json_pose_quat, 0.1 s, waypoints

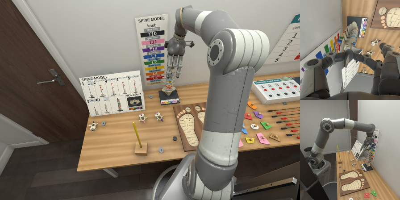R 520 -445 331, 24 3 -97, -71 69 -15, 21, tips 0 -25 158, 30 94 176, 0 19 160, -30 98 176. Base. Camera 122 156 858, 46 -44 -77, -76 -64 -8
{"arm": {"position": [0.520, -0.445, 0.331], "rotation": [0.114, -0.391, 0.913, -0.035], "gripper": 0.021, "thumb": [0.000, -0.025, 0.158], "index": [0.030, 0.094, 0.176], "middle": [0.000, 0.019, 0.160], "ring": [-0.030, 0.098, 0.176]}, "base": [0.000, 0.000, 0.000]}

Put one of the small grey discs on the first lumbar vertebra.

{"arm": {"position": [0.522, -0.442, 0.294], "rotation": [0.258, -0.405, 0.877, 0.023], "gripper": 0.007, "thumb": [0.000, -0.021, 0.156], "index": [0.030, 0.096, 0.176], "middle": [0.000, 0.014, 0.158], "ring": [-0.030, 0.097, 0.176]}, "base": [0.001, 0.000, -0.001]}
